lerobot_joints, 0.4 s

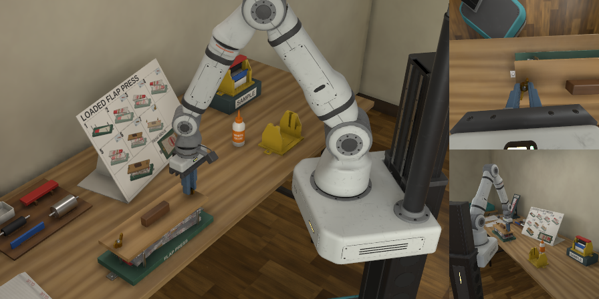R joints 15 29 127 -1 25 -149, 460 -109 905, 0 0 -100, 71 70 0, 16. Torso joints 547. Base. Camera 587 1209 1943, -14 -81 -57, -99 17 0
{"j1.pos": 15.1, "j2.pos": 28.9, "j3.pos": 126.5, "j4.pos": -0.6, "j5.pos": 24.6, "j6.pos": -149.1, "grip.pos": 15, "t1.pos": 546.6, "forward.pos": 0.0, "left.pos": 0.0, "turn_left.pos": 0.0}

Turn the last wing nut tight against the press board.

{"j1.pos": 15.1, "j2.pos": 29.0, "j3.pos": 126.4, "j4.pos": -0.2, "j5.pos": 24.8, "j6.pos": -99.7, "grip.pos": 9, "t1.pos": 546.7, "forward.pos": 0.1, "left.pos": 0.0, "turn_left.pos": 0.0}
